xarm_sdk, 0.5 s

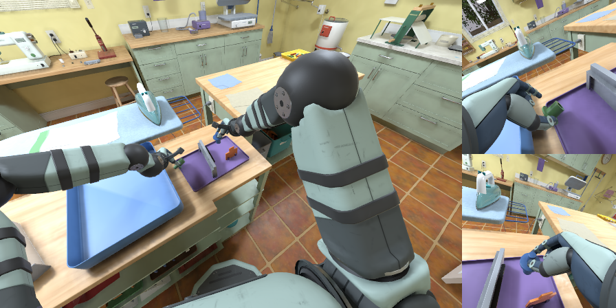R 622 -88 960, 20 48 -85, 96 -27 7, 1, tips 14 31 104, 19 53 108, 5 36 63, -8 33 56. L 589 113 893, 26 -38 -89, -89 -46 -6, 29, tips 13 -11 104, 13 -68 106, 5 -37 63, -8 -34 55. Base. Head -14 49. Camera 131 -18 1405, 63 -16 -76, -24 -97 0
right.set_servo_cartesian([621.7, -88.1, 960.1, 175.4, -31.2, 76.4])
right.set_gripper_position(13)
right.move_thumb(14.1, 30.9, 103.8)
right.move_index(18.8, 53.0, 107.5)
right.move_middle(4.9, 36.5, 62.5)
right.move_ring(-8.3, 33.4, 55.5)
left.set_servo_cartesian([589.0, 113.1, 892.5, -176.0, -27.3, -64.5])
left.set_gripper_position(308)
left.move_thumb(12.8, -10.5, 104.5)
left.move_index(12.7, -67.9, 105.7)
left.move_middle(5.0, -36.6, 62.6)
left.move_ring(-8.4, -34.2, 55.5)
base.move(0.0, 0.0, 0.0)
head.move(-14.0, 49.1)

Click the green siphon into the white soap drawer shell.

right.set_servo_cartesian([621.5, -87.8, 960.4, 175.3, -31.2, 76.4])
right.set_gripper_position(0)
right.move_thumb(17.2, 45.3, 98.4)
right.move_index(17.5, 39.3, 103.0)
right.move_middle(4.9, 36.5, 62.2)
right.move_ring(-8.3, 33.3, 55.5)
left.set_servo_cartesian([592.5, 108.9, 881.7, -175.6, -26.9, -64.2])
left.move_thumb(12.9, -10.2, 104.5)
left.move_index(12.7, -68.1, 105.7)
left.move_middle(4.9, -36.6, 62.2)
left.move_ring(-8.4, -34.0, 55.3)
base.move(0.0, 0.1, 0.0)
head.move(-13.9, 49.0)
